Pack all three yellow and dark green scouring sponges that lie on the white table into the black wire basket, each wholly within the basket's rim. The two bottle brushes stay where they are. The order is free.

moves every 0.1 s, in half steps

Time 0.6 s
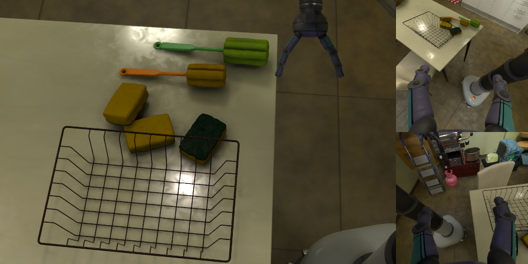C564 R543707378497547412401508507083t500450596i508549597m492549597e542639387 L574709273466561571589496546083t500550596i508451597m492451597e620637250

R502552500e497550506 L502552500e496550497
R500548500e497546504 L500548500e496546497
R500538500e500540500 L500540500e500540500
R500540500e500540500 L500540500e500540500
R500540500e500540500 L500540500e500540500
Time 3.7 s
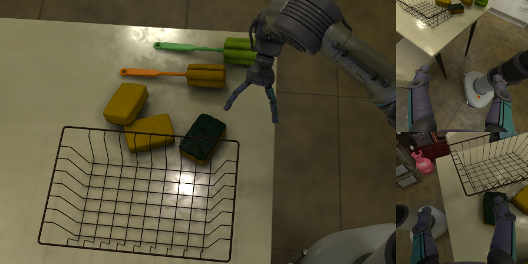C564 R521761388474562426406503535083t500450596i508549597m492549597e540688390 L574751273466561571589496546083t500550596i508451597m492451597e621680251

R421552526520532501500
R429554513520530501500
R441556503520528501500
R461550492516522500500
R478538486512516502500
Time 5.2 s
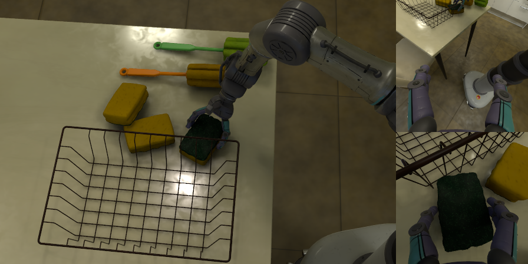C564 R500786388454574451422492562067t500461597i508539597m492539597e538703395 L574751273466561571589496546083t500550596i508451597m492451597e621680250

R498506498t500497499i500499499m500499499
Rt500497499i500499499m500499499
R504496503t500498499i500500499m500500499
R510480516500508500500t500517500i500486500m500487500
R517460531500516500500t500534493i500473497m500473497
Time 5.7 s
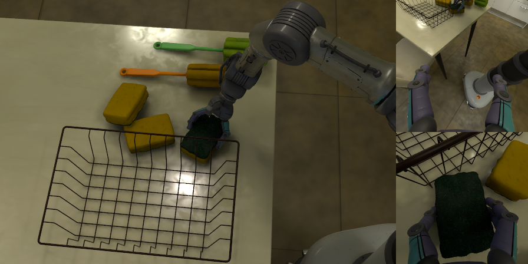C564 R501786389453574452423492563058t500465597i508535597m492534597e538703395 L574751273466561571589496546083t500550596i508451597m492451597e621680250

R520436542500524500500t500536489i500470494m500470494
R516420543500530500500t500524493i500481496m500479496
R508424530500530502500t500513496i500488497m500485497
R500442514500526502500i500490498
R497468504500514500500t500508498i500492499m500490498
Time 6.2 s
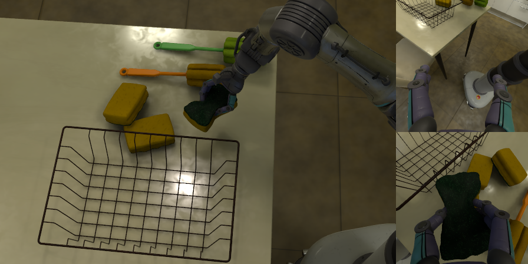C564 R503768397443574465440492580029t500480596i508519596m492521596e539688388 L574751273466561571589496546083t500550596i508451597m492451597e621680250

R498488500t500506499i500494500m500492499
Rt500505499i500496500m500494499
R500500500500500500500t500504499i500496499m500494499
Rt500505499i500497499m500495499
Rt500505499
hold
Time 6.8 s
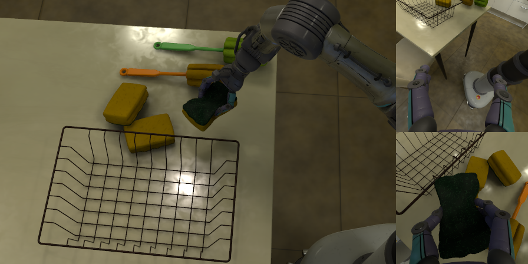C564 R503767397442574466442492581038t500473596i508522597m492524597e540686387 L574751273466561571589496546083t500550596i508451597m492451597e621680250

R498496498t500506500i500496500m500495500
R487472490
R475446476i500496500e511460469
R467442450500502500500t500507499
R465454424
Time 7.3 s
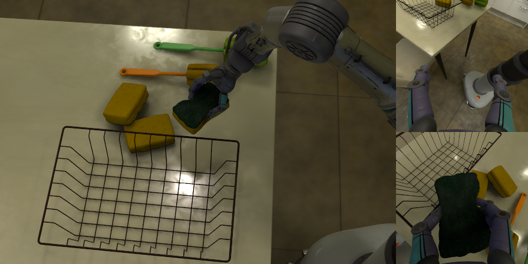C564 R498757389442574467443492582041t500472597i508524597m492525598e541680381 L574751273466561571589496546083t500550596i508451597m492451597e621680251

R467474410500502500500
R468492404
R471510402500502500500
R472526407
R474550419
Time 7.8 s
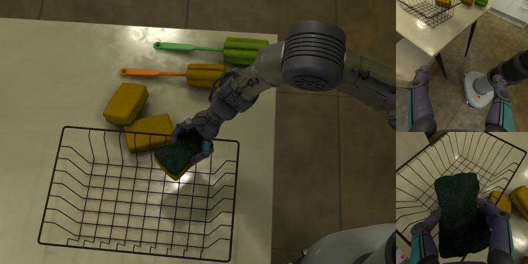C564 R489759364441574467444492582042t500471596i508524597m492525598e540678367 L574751273466561571589496546083t500550596i508451597m492451597e621680251

R476568434
R483578455e463568462
R488580474e468574471
R494574489500502500500
R496562497
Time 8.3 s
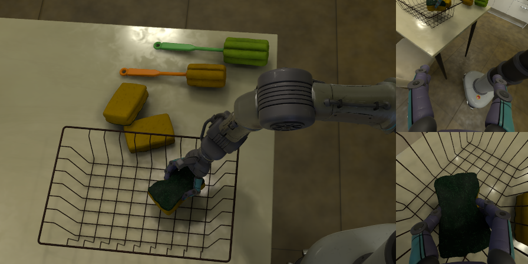C564 R486779356441574468445492583042t500471596i508524597m492525598e531695359 L574751273466561571589496546083t500550596i508451597m492451597e621680251

R498544500
R500530500
R500514500
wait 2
Ri500496499m500494499
R500498500t500501502i500502501m500501501
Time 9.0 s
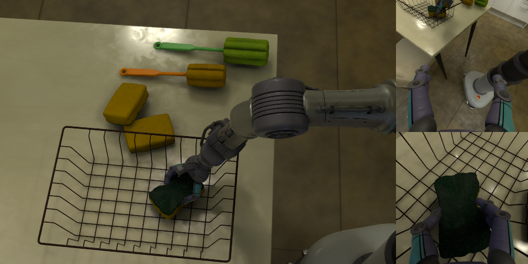C564 R486784356441574468445492583042t500471596i508524597m492526598e530701358 L574751273466561571589496546083t500550596i508451597m492451597e621680251

R500496500t500488502i500515502m500514502
R500492500t500481500i500523500m500522500
R500470500t500482498i500521498m500520498
R502444502m500512497
R501424518t500496498i500505498m500504498
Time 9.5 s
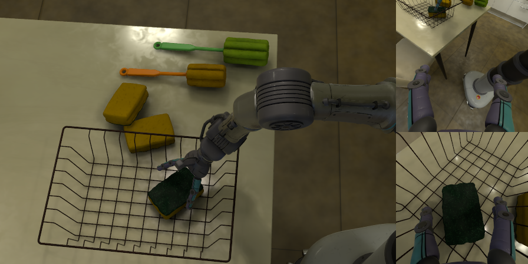C564 R486776356441574468444492583083t500449596i508549597m492549597e531695359 L574751273466561571589496546083t500550596i508451597m492451597e621680251

R500416536e526430530
R499424559498502500500e526442542
R498440577498504500500
R498458591498506500500
R497472597498508502500
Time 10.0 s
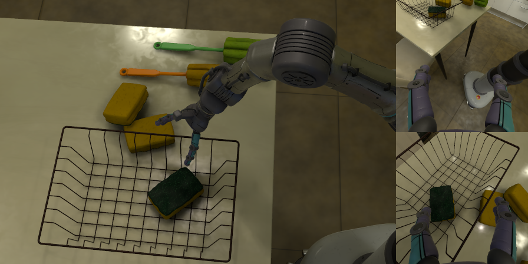C564 R485760375440574469447493585083t500450596i508550597m492549597e537682371 L574751273466561571589496546083t500550596i508451597m492451597e621680250

R497488599498510502500
R497504597498512500500
R494526592496516501500
R490548579494522501500
R482566548494526501500
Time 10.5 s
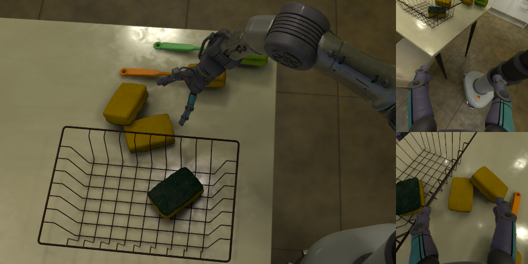C564 R483766398435572475461496592083t500450596i508550597m492549597e537690384 L574751273466561571589496546083t500550596i508451597m492451597e621680250

R478574513494526501500
R477562490494522501500
R481542481496516501500
R490520484498508502500
R497506491
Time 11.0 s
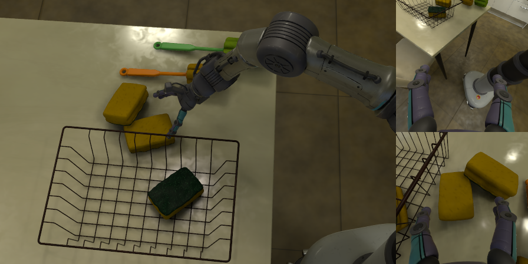C564 R479778396432571482474500597083t500450596i508550597m492549597e535702388 L574751273466561571589496546083t500550596i508451597m492451597e621680251

R500500498
hold
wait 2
R488522488t500505500i500496500m500496500
R475542480t500508500i500492500m500493500
R476544482500502500500t500511500i500490500m500490500
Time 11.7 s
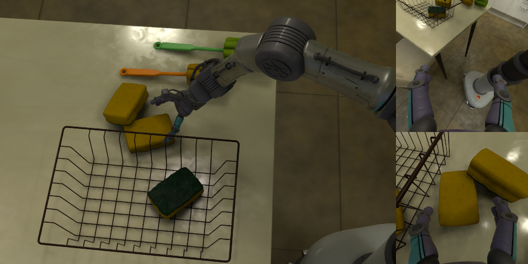C564 R476783394432571482474500597080t500454596i508545597m492545597e534707388 L574751273466561571589496546083t500550596i508451597m492451597e621680251

R482532487t500508500i500492500
R491516493t500511502i500492502m500492502
Rt500498500i500499500m500499500
Rt500499500i500498500m500498500
R502498498t500500499m500499499
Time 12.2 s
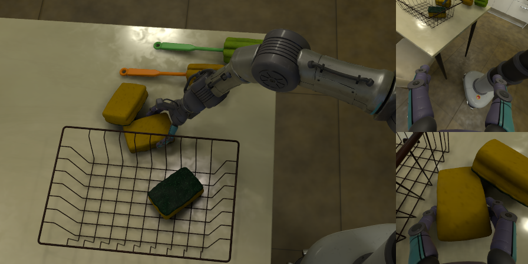C564 R474787392431571482475500597065t500461596i508537597m492537598e533712387 L574751273466561571589496546083t500550596i508451597m492451597e621680251

R520498499t500506500i500496500m500496500
R542492501t500525498i500481499m500482499
R559476511500506500500t500539490i500469495m500470495
R561458524500514500500t500532491i500474495m500474495
R546440529500522500500t500520493i500484496m500482496
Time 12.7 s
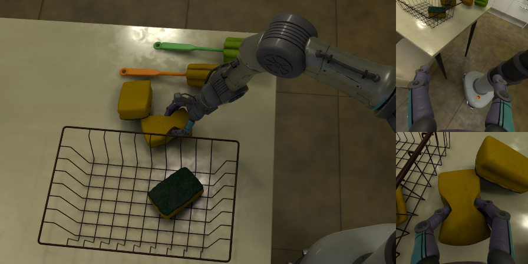C564 R484782394431571485480500598028t500482595i508520596m492524597e535702389 L574751273466561571589496546083t500550596i508451597m492451597e621680251

R526428526500524500500t500514495i500486496m500482496
R508430513500522500500t500509498i500490498m500487498
R495442503500516500500t500506499i500493499m500490499
R494468499500510500500t500505499i500495500m500492499
Rt500504499i500496500m500493499
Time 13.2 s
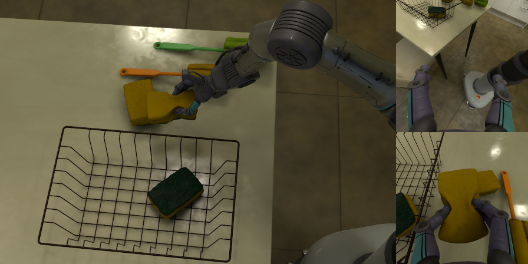C564 R487767398429570497496500600030t500479596i508519597m492522597e537688383 L574751273466561571589496546083t500550596i508451597m492451597e621680251

R500498500t500505499i500497500m500494499
Rt500505499
R496496497t500505499i500497499m500494499
R480472485500510500500m500494499
R462446470500522500500
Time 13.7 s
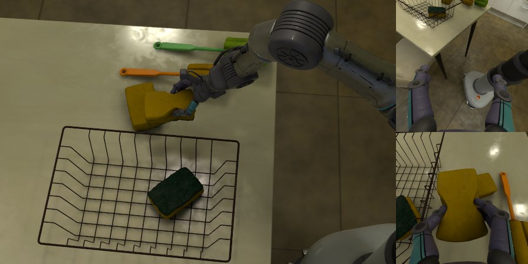C564 R485765397429570499499500600037t500474596i508522597m492524597e538686381 L574751273466561571589496546083t500550596i508451597m492451597e621680251

R448446443500528500500t500506499i500496499
R439462422500528500500
R439486410500526500500
R440508406500522500500m500494499
R443534412500520500500t500507500
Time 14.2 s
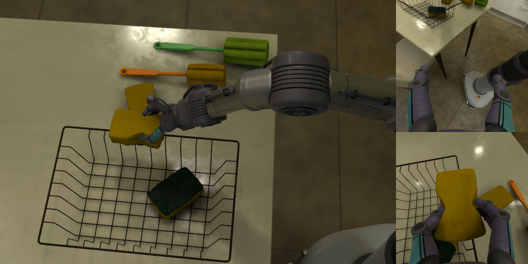C564 R470758377431571516523500597039t500473596i508523597m492525597e535686357 L574751273466561571589496546083t500550596i508451597m492451597e621680251

R445554423500518500500
R451572440500518500500
R460582457500518500500
R473578476500514500500
R483568489500510502500
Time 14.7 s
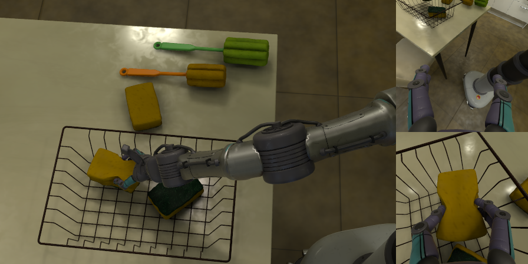C564 R458776363435571527538500592041t500472597i508523597m492526597e531714344 L574751273466561571589496546083t500550596i508451597m492451597e621680251

R492550497500508502500
R496534497500506500500
R498518500
hold
hold
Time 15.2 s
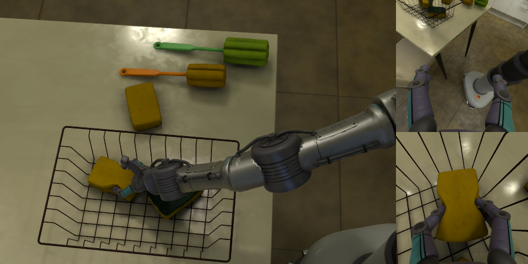C564 R457785362436571530542500591041t500472597i508523597m492526597e532725346 L574751273466561571589496546083t500550596i508451597m492451597e621680251

hold
R500498500
hold
R500496500
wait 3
R500498500t500505500i500498500m500496500
Rt500494502i500509502m500507502
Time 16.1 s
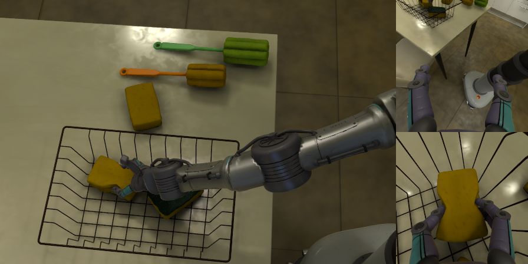C564 R457784362436571530542500591043t500471597i508524597m492527598e532725346 L574751273466561571589496546083t500550596i508451597m492451597e621680251

R500496500t500483501i500521501m500519501
R500492500t500482500i500523499m500521499
R500468500500502500500t500483496i500519496m500517497
R502442502500504500500t500492498i500509498m500508498
R504418511498516502500i500503499
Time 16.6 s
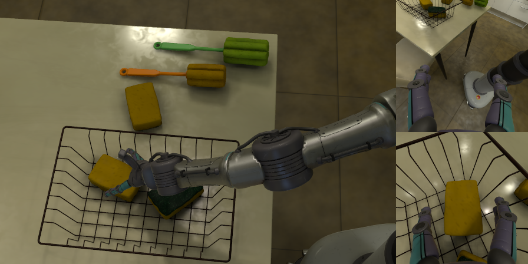C564 R457775362437571531545500590083t500449596i508550596m492550597e532718344 L574751273466561571589496546083t500550596i508451597m492451597e621680251

R508408526497528504500
R513414547497534504500t500501500
R518426568498534502500
R520440580496534501500
R523448587497534504500
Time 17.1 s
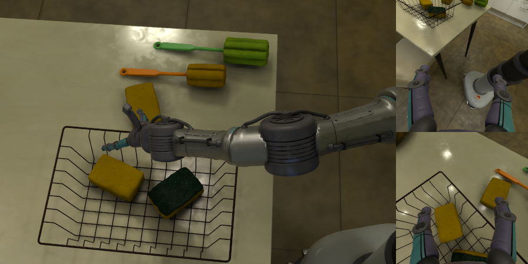C564 R461756378447571547569504572083t500450596i508550597m492550597e532702344 L574751273466561571589496546083t500550596i508451597m492451597e621680251

R524452591497534504500
R524454591497534504500
R525458589498534502500
R524462583498530502500
R518468568498524502500
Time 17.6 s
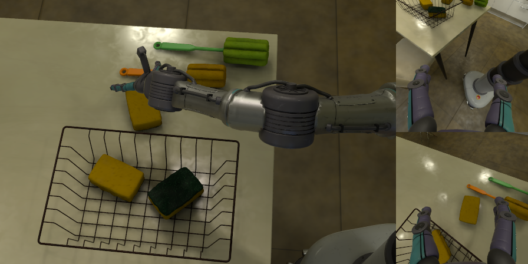C564 R468744401461571559587508549083t500450596i508550597m492550597e532696352 L574751273466561571589496546083t500550596i508451597m492451597e621680251

R513474549498518502500
R506486525
R503494509
hold
hold
R500500500
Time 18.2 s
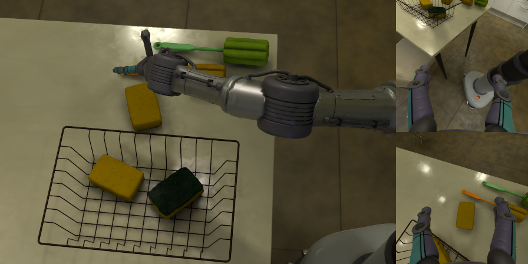C564 R469742406464571561590509544083t500450596i508550597m492550597e532694356 L574751273466561571589496546083t500550596i508451597m492451597e621680251

R500504500 L500498500
R500512500e500510502 Le505502505
R500522500e502520502 Le509506509
R500528500e500528502 L502498500e510508512
R500532500e500534500 Le512510514
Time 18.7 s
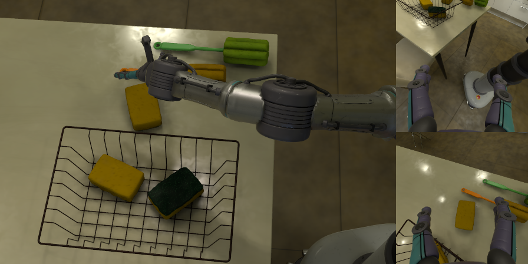C564 R469747406464571560590508544083t500450596i508550597m492550597e532698356 L574751273466561571589496546083t500550596i508451597m492451597e622681252

R500536500e500538500 Le514514516
R500536500e500538500 Le514516516
R502534500e500536500 Le514516516
R502532500e500534500 Le512516514
R500528500e500530500 L500500500e508514511
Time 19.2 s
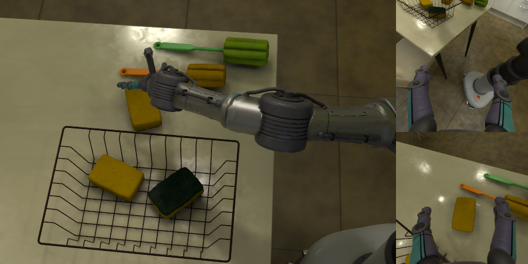C564 R469757406464571561590509544083t500450596i508550597m492550597e532708356 L574751273466561571589496546083t500550596i508451597m492451597e625685256

R500522500e500524500 Le507510507
R500516500e500516500
Re500506500
hold
R502500500500502500500
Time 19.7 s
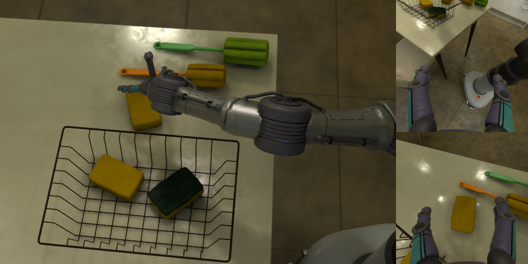C564 R469759406464571561590509544083t500450596i508550597m492550597e532711356 L574751273466561571589496546083t500550596i508451597m492451597e626686257

hold
hold
R500522498
R503546494
R503562496
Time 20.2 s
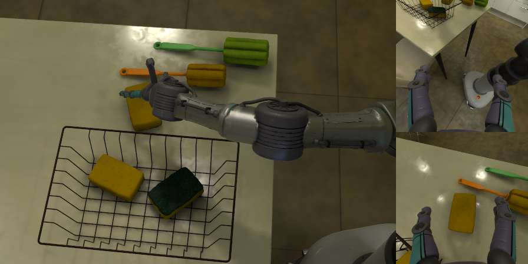C564 R469766405464571561590508543083t500450596i508550597m492550597e531714355 L574751273466561571589496546083t500550596i508451597m492451597e626686257

R502568498
R500560502
R497544506
R497522506
hold
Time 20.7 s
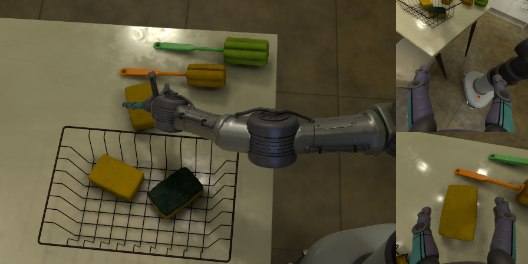C564 R469777406464571561590508543083t500450596i508550597m492550597e529724356 L574751273466561571589496546083t500550596i508451597m492451597e626686257

hold
hold
R494522511500498500500t500504500i500496500m500496500
R488544522500496500500t500507500i500493500m500492500
R486546524t500510500i500490500m500490500 L500500502
R489534519500498502500t500509500i500492500m500492500
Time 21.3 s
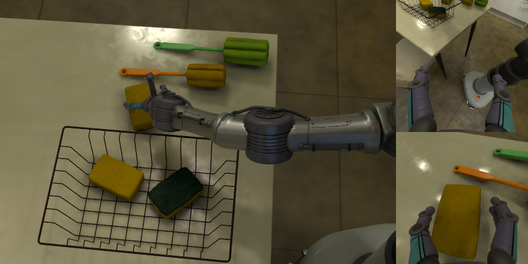C564 R467784410463571560589508544074t500457596i508543597m492542597e528731361 L574751273466561571589496546083t500550596i508451597m492451597e626686257

R495518509500498502500t500510502i500492502m500493502
R499506504t500497500i500499500m500501500
Rt500499499i500498499m500499499
R502496500500498500500t500501499i500499499
R503478496500492500500t500505499m500498499
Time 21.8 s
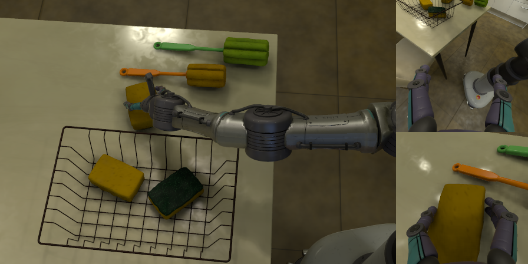C564 R466786411462571560588509546067t500459596i508536597m492537597e528733363 L574751273466561571589496546083t500550596i508451597m492451597e626686257

R503456492500486498500t500514501i500490501m500492501
R504436490502478498500t500530496i500477498m500478499
R504424488502474500500t500500501i500500499m500499500
R502428486500476500500t500491499i500508499m500506499
R498442488500480500500t500485500i500513500
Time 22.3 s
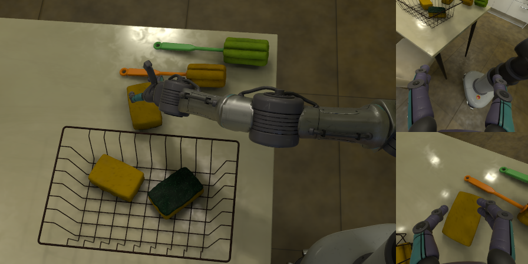C564 R467770408452571552579509561047t500471597i508529597m492530597e530714361 L574751273466561571589496546083t500550596i508451597m492451597e626686257

R499468494t500493499
R500488498500496500500
hold
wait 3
R500500500
hold
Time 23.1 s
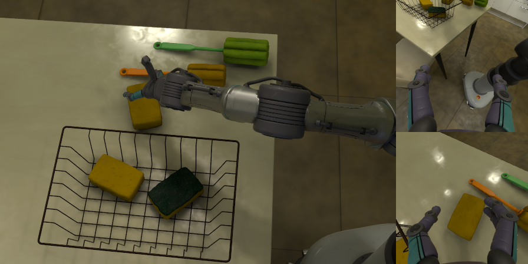C564 R466766407449571549575508565060t500464596i508535597m492535597e532710362 L574751273466561571589496546083t500550596i508451597m492451597e626686257

hold
R498518500498508500500t500498500i500503500m500503500
R496538501498516500500t500494500i500506500m500506500
R497554504498524498500t500491500i500509500m500509500
R499562506498528498500t500489500i500511500m500511500
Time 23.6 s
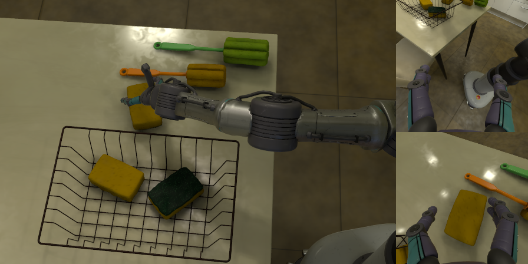C564 R466775407457572555583508555074t500457596i508542597m492542597e529718360 L574751273466561571589496546083t500550596i508451597m492451597e626686257

R501562508496526497500t500491500
R501554508496522499500t500495500i500505500m500505500
R501542508498516500500
R501528506500510500500
R499514504
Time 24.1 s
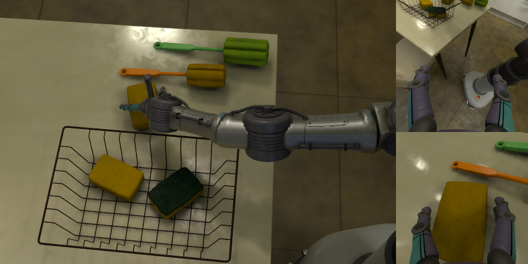C564 R466786410466573560591509541083t500450596i508550597m492550597e528734364 L574751273466561571589496546083t500550596i508451597m492451597e626686257

R500504500500502500500
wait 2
Rt500502500i500498500m500498500
Rt500505500i500494500m500494500
Rt500508500i500491500m500492500
Rt500510500i500490500m500490500
Rt500509500i500495500m500495500
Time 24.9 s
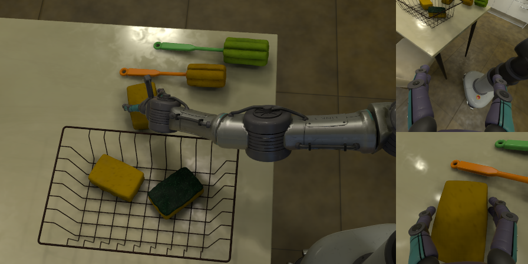C564 R466787409466573560591509541071t500458596i508540597m492541597e528735364 L574751273466561571589496546083t500550596i508451597m492451597e626686257

Rt500510501i500493501m500492501
Rt500496500i500500499m500500499
Rt500498499i500497499m500497499
Rt500501499i500497499
Rt500504499m500498500
Rt500512501i500490501m500491501
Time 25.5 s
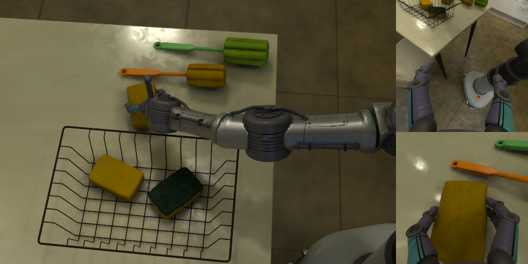C564 R466787409466573560591509541062t500462596i508537596m492535597e528735364 L574751273466561571589496546083t500550596i508451597m492451597e626686257

Rt500528497i500477499m500478498
R500496500500498500500t500537491i500469495m500470494
R500478498500492500500t500528493i500477496m500477495
R503456494500484500500t500514496i500487497m500485497
R504434490500478500500t500512496i500487497m500485497
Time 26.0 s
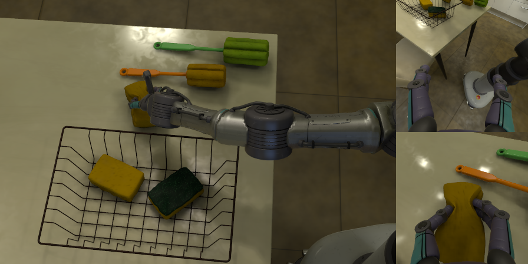C564 R466780409462573557587509548027t500481595i508519596m492521596e528729362 L574751273466561571589496546083t500550596i508451597m492451597e626686257

R502424488500474500500t500508498i500491498m500488498
R498428488500474500500t500505499i500493499m500490499
R496442485500480502500t500504499i500495500m500492499
R497468491502488502500t500504499i500496500m500493499
R500488498t500504500i500496500m500494499
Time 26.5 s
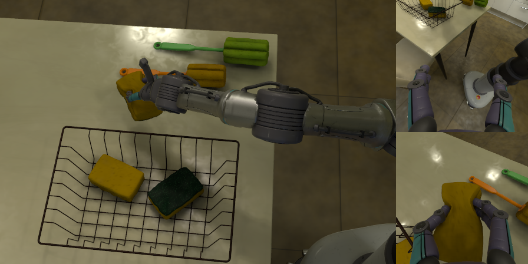C564 R466766406452572550578509562033t500476596i508520597m492521597e531712361 L574751273466561571589496546083t500550596i508451597m492451597e626686257

R500498500t500504500i500496499m500494499
Ri500496499m500494499
Rt500505499i500496499m500494499
R500494498498498500500i500496499m500494499
R494470485498490500500i500496499m500494499
R489446466500478498500e517454507
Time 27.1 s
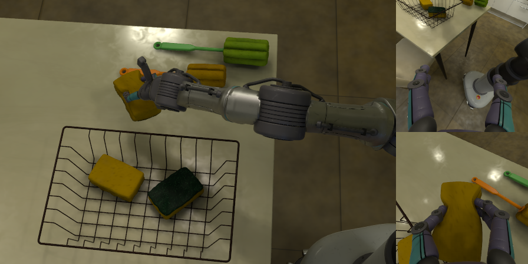C564 R465762403450573547574509566038t500473596i508522597m492523598e532710361 L574751273466561571589496546083t500550596i508451597m492451597e626686257

R485444441502470498500m500494499
R480456420500466500500
R480478406500464500500
R481494400500464500500t500506500
R483510400500466500500
